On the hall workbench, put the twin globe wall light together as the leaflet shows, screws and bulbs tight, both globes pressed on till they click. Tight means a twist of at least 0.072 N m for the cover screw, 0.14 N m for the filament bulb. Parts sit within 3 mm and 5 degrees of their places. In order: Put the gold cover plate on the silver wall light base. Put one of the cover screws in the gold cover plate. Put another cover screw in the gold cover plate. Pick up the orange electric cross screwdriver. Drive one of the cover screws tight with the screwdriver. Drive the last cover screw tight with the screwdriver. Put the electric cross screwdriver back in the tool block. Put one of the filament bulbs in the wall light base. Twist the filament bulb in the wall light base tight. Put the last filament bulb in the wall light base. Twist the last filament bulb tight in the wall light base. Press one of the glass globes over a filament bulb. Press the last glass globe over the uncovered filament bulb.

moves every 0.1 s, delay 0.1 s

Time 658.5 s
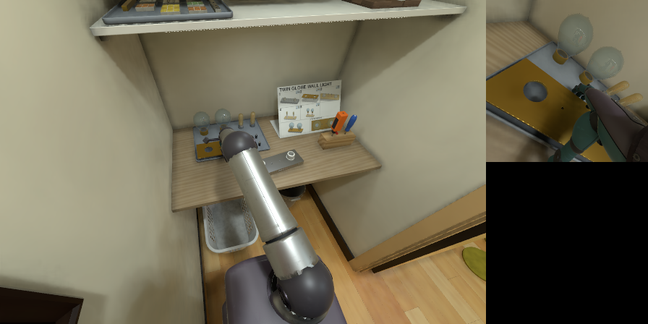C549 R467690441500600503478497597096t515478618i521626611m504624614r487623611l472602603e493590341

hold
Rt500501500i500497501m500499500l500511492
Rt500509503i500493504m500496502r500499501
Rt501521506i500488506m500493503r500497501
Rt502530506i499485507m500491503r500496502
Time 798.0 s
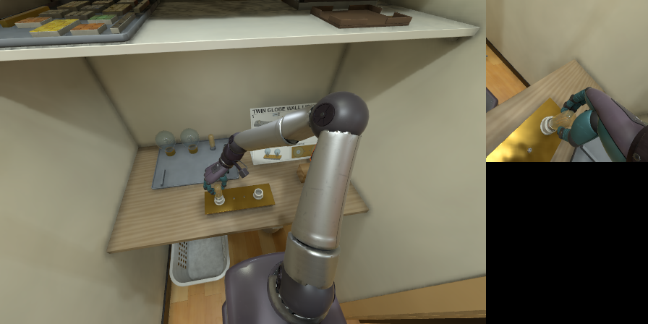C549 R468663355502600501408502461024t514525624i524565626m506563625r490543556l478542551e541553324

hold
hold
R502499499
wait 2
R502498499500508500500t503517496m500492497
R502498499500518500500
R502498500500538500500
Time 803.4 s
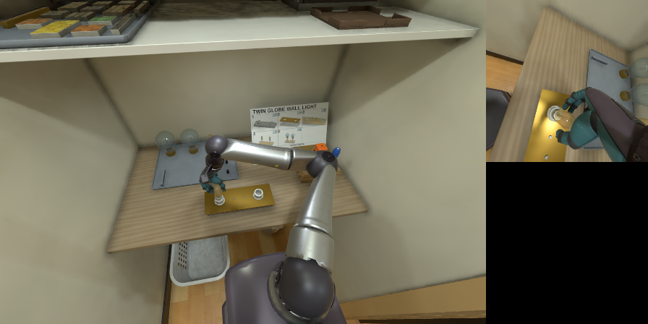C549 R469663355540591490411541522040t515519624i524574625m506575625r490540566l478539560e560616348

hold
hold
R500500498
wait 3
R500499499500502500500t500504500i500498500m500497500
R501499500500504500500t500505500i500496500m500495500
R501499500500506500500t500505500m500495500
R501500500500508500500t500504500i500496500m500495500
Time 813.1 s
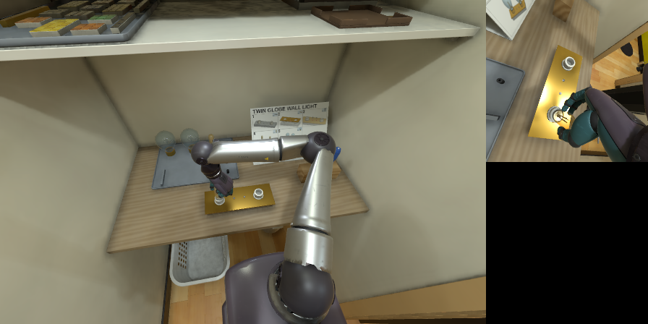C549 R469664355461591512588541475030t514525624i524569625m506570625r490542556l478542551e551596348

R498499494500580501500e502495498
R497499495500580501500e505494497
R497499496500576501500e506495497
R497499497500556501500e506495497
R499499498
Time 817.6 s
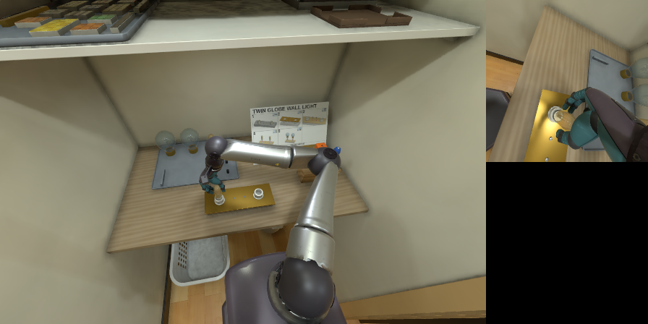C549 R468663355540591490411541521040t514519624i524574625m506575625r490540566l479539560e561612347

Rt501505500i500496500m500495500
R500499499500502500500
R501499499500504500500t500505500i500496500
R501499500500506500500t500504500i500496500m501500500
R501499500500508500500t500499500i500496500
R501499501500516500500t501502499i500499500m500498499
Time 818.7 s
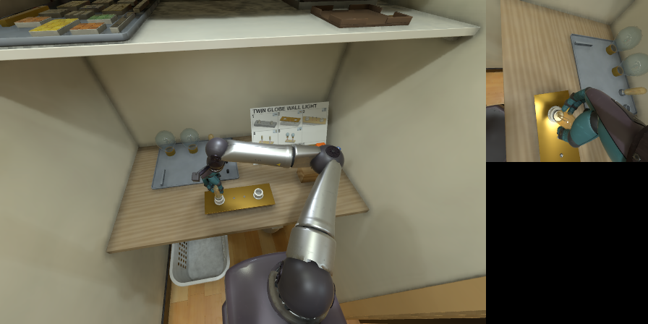C549 R468663355531591473429541558030t515525624i524570625m506571625r490540564l479539557e562608347

R506500502500579500500i499495499m500494498r500500497l500500498e493483500
R507500500500579500500r500500497l500500498e489485501
R507500499500579500500t500510498m500493498r500500497l500500498e487487502
R507500498500579499500l500501498e485488503
R507500497500580499500t500511498i499494499r500501498l500501498e485488503
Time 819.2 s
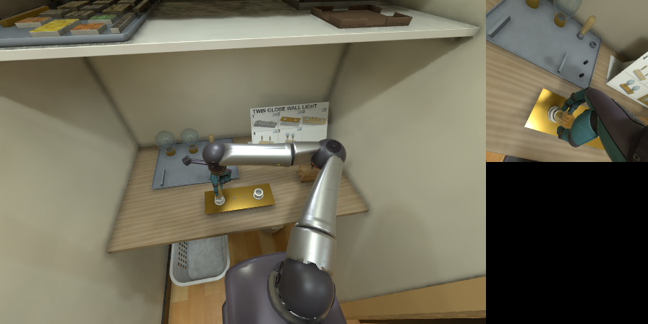C549 R469664355489591460523542588030t515525624i524570625m506571625r491540559l479540553e559600347

R506500496500580499500t500512497e483492504
R505499494500580500500t500513497m500493498l500501499e484495504
R504500494500579500500r499501499e486497504
R503500493500579500500l500501499e487499504
R502500493500579500500r499501499
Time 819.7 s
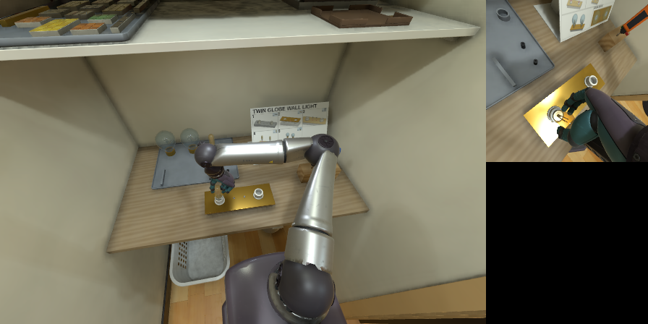C549 R469664355461591486585541532030t515525624i524569625m506570625r490541557l478541551e554598348

R501499493500579500500
R500499493499579501500
R499499494499579501500r500502499e497499500
R498500494500580501500e500498499
R496499495500580501500e503496498
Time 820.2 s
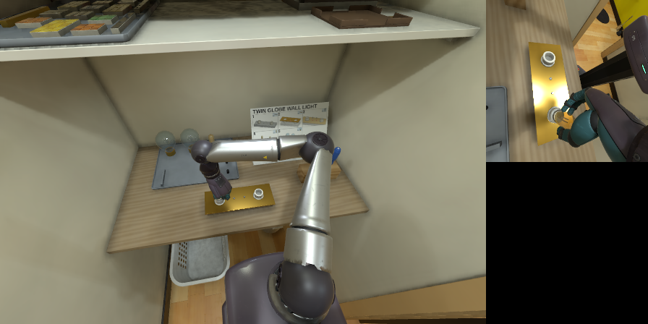C549 R469664355469591527570541441030t515524624i524569625m506570625r490542556l478542551e550596348

R496499496500576501500e505492496
R497499497500556501500e506492496
R499499498500533501500
hold
hold
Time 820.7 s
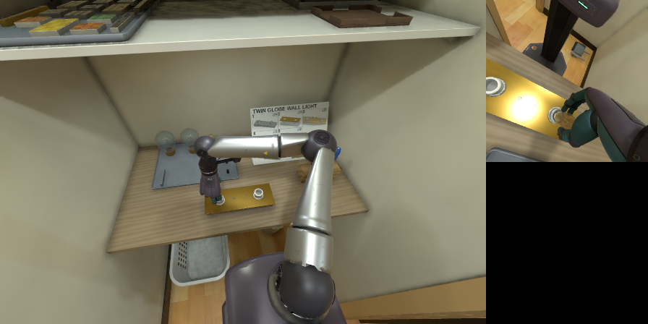C549 R469664354501591541499541409030t513524624i524568625m506570625r490543555l478542551e551594347

hold
hold
R501499499500500500500
hold
Rt504514497m500495499
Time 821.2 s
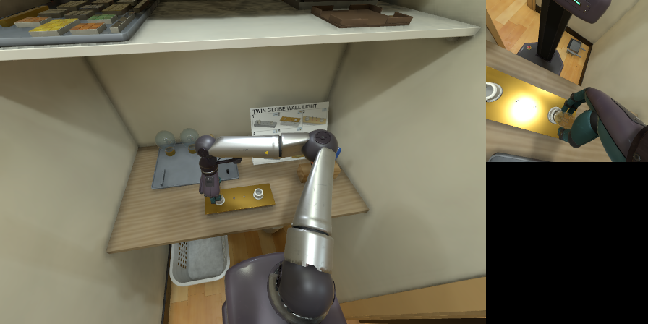C549 R469664354503592540495540409030t513524624i524568625m506570625r490543555l478542551e551594347

hold
Rt503512497i499496499
R501499498501498501500t501505499i500498499m500498499
R501499498501495501500t499499500i500501500m500501500
R501499498502491501500t499497500i500503500m500503500
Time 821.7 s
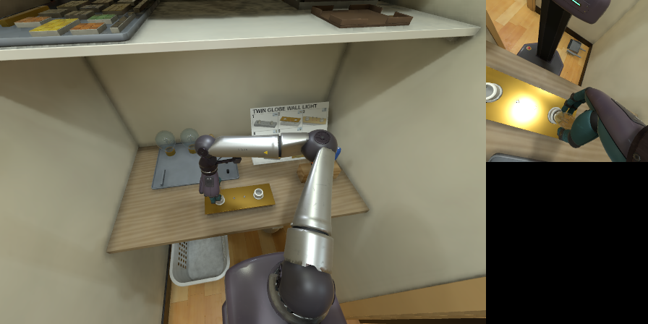C549 R469664354503592540496540408031t514523624i524568625m506569625r490543555l478542551e551594347

R502499499501485501500t500497500i500505500m500505500
R502499500501470501500m500503500
R504499501500452501500i500502500
R505499501500437500500i500501500r500499501l500499501e498508503
R505500502500430500500t501499500m500501500r500499502e498509503
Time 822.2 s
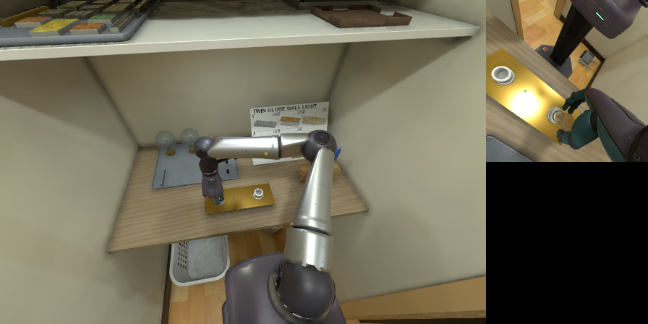C549 R469664354488591539527541413038t513520624i524573625m506573625r490543555l478542551e551594348

R504500502500427500500r500498506l500499504e498510503
R504500503500426500500t501500500i500501500r500499504l501497505e501506501
R503499504500426500500t501500500r500498507l501499506e504504500
R502499504500426500500r500499505e506503499
R501499504501426499500r500499504l500501503e507504499
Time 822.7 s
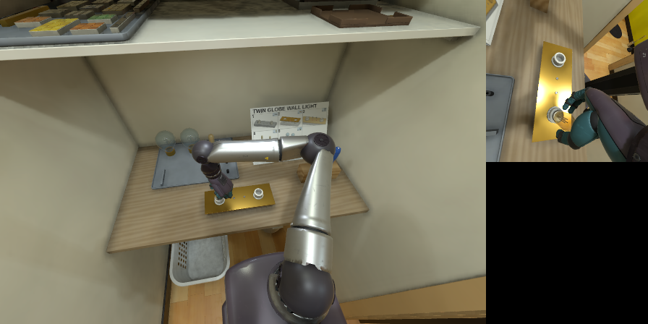C549 R469664355460591512587542474040t515519624i524574625m506574625r490540563l479539557e551597348

R500499504501426500500r500500502l500500502
R499499504501426500500
R498499504500425500500
R498500503500425499500e513506497
R497500502501425499500
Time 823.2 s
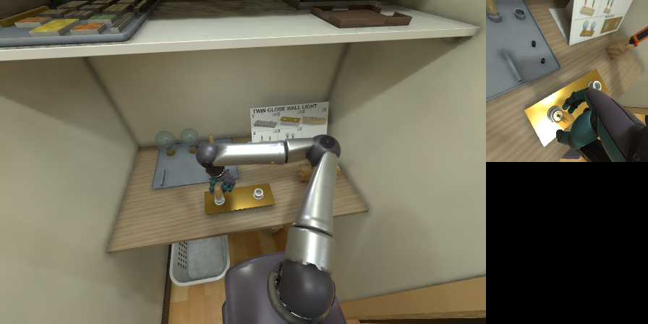C549 R469664355468591473569542559040t515519624i524574625m506574625r490540566l478539559e555598347

R496500501501426500500e512513498
R496499500501426500500e513514498
R496499499500426500500e511517499
R496499498500426500500e510515499
R496499498500426501500e507518500
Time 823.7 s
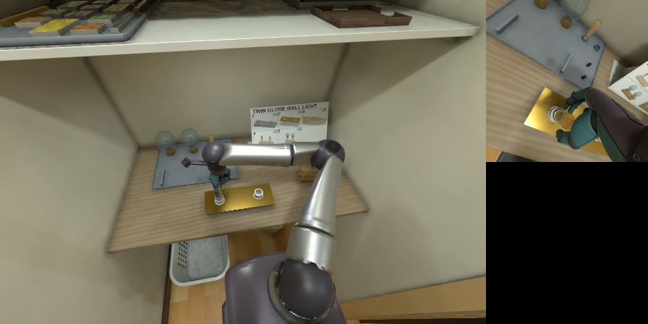C549 R469664355506591459489542590040t515519624i524574625m506574625r490540566l478539559e560603347

R496499497500425501500e504518501
R497499496501425501500e501520502
R498500495501427501500e497519503
R498499496501444501500e496515503
R499500497500465501500
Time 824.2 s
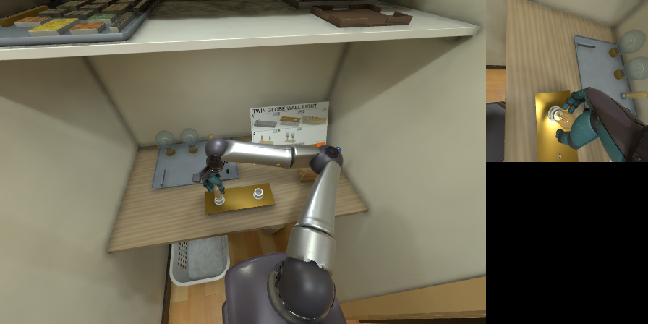C549 R468664355537591482418542540040t515519624i524574625m506574625r490540566l478539559e561609347

hold
hold
R501499499
hold
Rt500504500i500498500m500497500
R501499499500502500500t500505500i500496500m500496500
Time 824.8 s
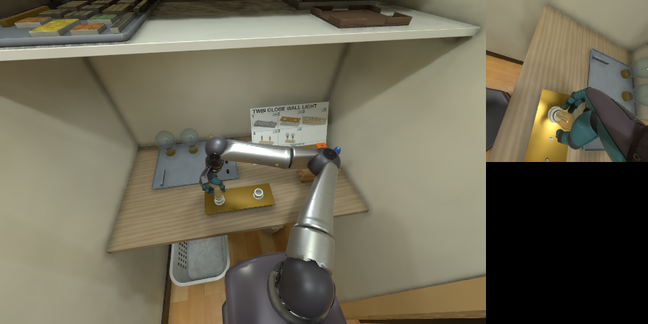C549 R468664355540591490411541522040t515519624i524574625m506574625r490540566l478539559e561612348

R501499499500504500500m500496500
R501499499500505500500t500504500i500497500m500496500
R501500500501507500500t500499500i500497500m500501500
R501500500501514500500i500497500m500501500
R501500501500524500500t500503499i500501500m500499499
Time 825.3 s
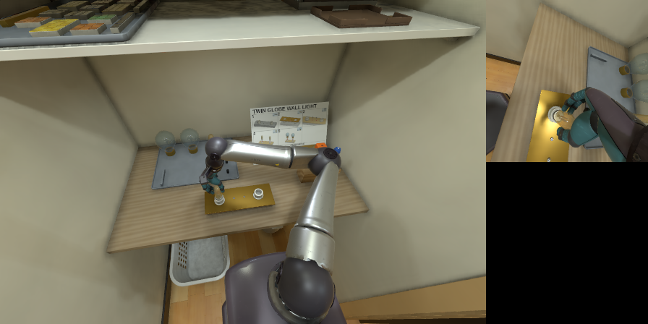C549 R468664355539591488413541527033t515523624i524570625m506572625r490540566l478539559e561612347

R502500502500540500500t501515497i499495499m500492498r500500498l501500499e502490498
R504500503500554500500t502520495i499493498m500490497r500500497l501500497
R504499503500564500500t502515497i499493499m500492498e499485498
R505500502500569500500t502517495i499492498m500490497r500500497l501500497e499482498
R506500502500572500500t502520495i498491498m500488497r500500497l501500498e495482499
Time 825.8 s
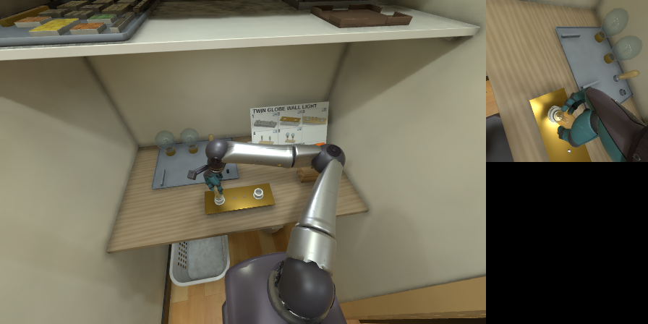C549 R468664355525591468443541572029t515526624i524569625m506571625r490540563l479539557e562607347

R506500501500572499500t503523493i498489497m499487496l500500498e492484501
R506500500500572499500t503526491i498488496m499485495r500500497l500500498e489486502
R506500499500572499500t503528490i498486496m499484494l500500498e487488503
R506500498499573500500r500501497l500501498e486490503
R506499497499573500500l500501498e486491503
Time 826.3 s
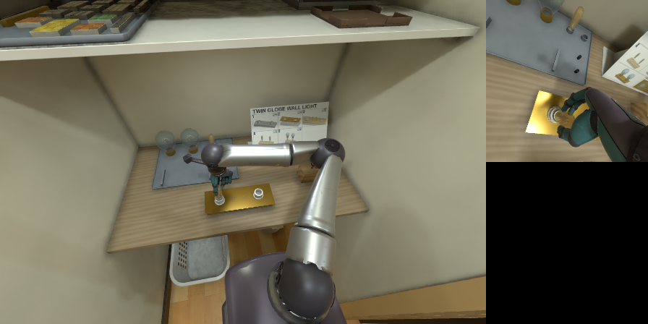C549 R469664355488591461526541588028t515526624i524568625m505570625r490540559l479540553e559601347

R506500496499572500500t502528490e487493503
R505500495499572500500r500501499l500501499e485497504
R504500495499572500500e486499504
R504499494500572500500e489501504
R503500494500572501500m501486495r499501499l500501499e492499502
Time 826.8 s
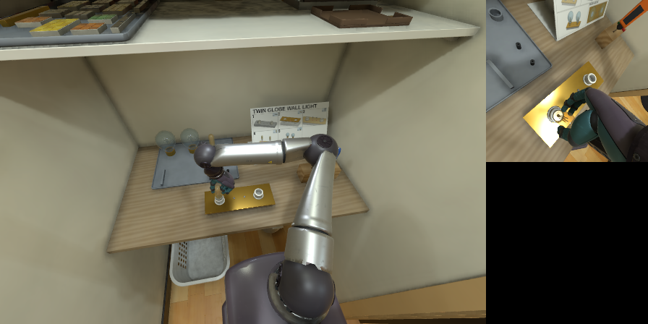C549 R469665355461591488587541528028t515526624i524568625m505570625r490541557l478541552e554598348

R502500494500571501500e493500502
R502499495500555501500
R502499496499534501500
hold
R502499498
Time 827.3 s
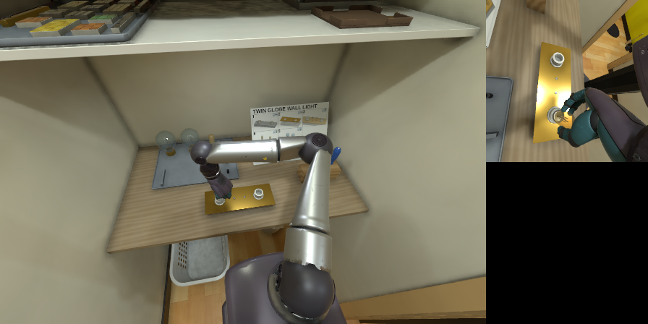C549 R469665355464592518583540461028t515526624i525568625m506569625r490542556l478542551e550598349

hold
hold
R502499498501508501500
R502499497501516501500
R501499497501522501500
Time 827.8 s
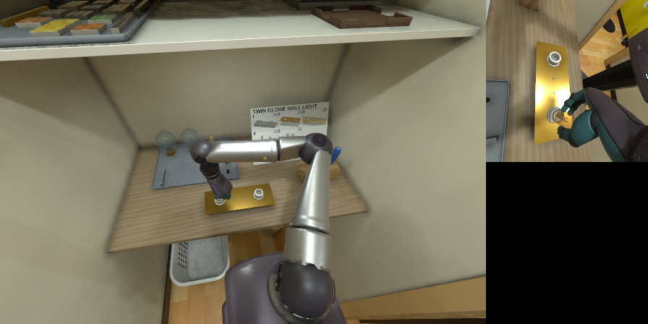C549 R469665354465592519580540456028t515526624i525567625m506569625r490542556l478542551e550598349

R501499497501525501500
R501499497501526501500
R501499497501527501500e504500499
R501499497501527501500
R500499497501527502500
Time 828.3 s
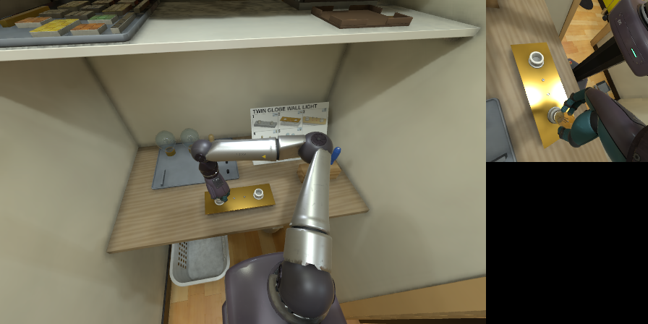C549 R469665354474592530561540432028t513525624i525567625m506569625r490542556l478542551e550597348

R500499497501527502500
R500499497501527502500t507530489i497489497r500501500
R499499497501527501500
R499499497501527501500e504500499
R499499498501527501500
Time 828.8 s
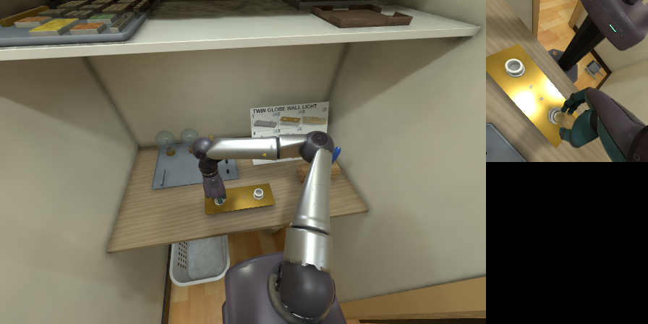C549 R469665354487592538534540415028t510525624i524567625m507570625r490543556l478542551e550596348

R498499498501527502500t511530490
R498499498501527502500
R498499498501526502500t514530490
R499499498502519502500
Rt515530489
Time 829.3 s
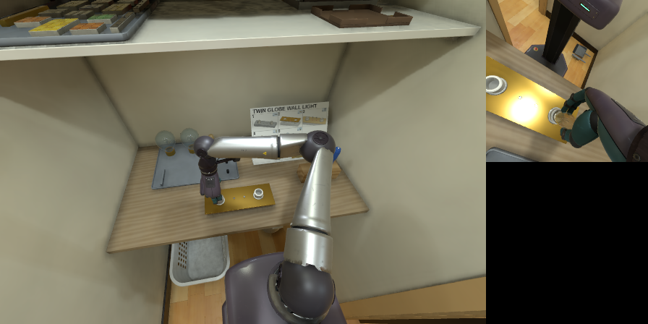C549 R469664354501592540502540408027t508526623i524566625m507570625r490543556l478542551e550595348

R501500499502505502500
Rt517530489m498485495
hold
Rt519531489
R501499499500500500500
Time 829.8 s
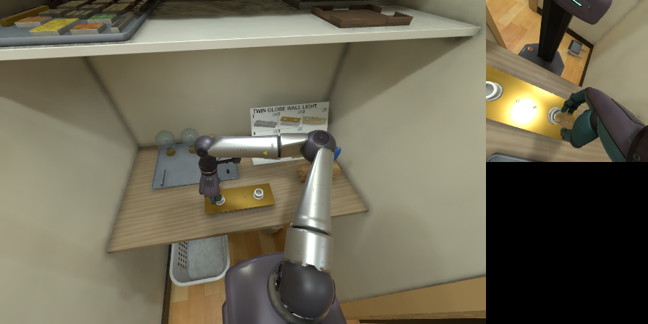C549 R469664354503592540497540408027t508526623i524566625m506570625r490543556l478542551e551595348

hold
Rt519531488i497488496
hold
hold
Rt511516496i498494498m500493497
R503499499t499500500i500499500m500499500
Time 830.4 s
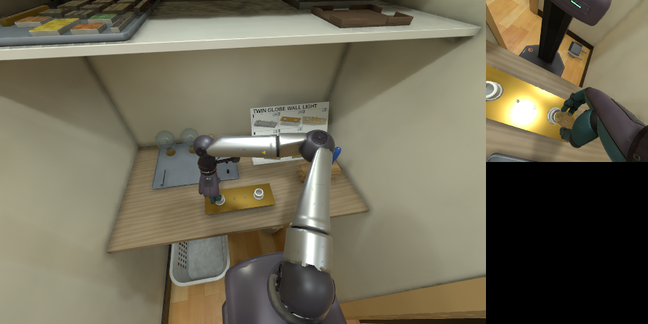C549 R469664354504592539498539408026t510526623i524567625m505568625r490543556l478542551e550595348

R503498499t500498500i500502500m500502500
Rt501497500i500504500m500505500
R502497499t504490500i500512500m500512500r500499502l500499501
R500497499t507485500i500513501m501513501r500499504l501497503
Rt506488501m501509501l500499504
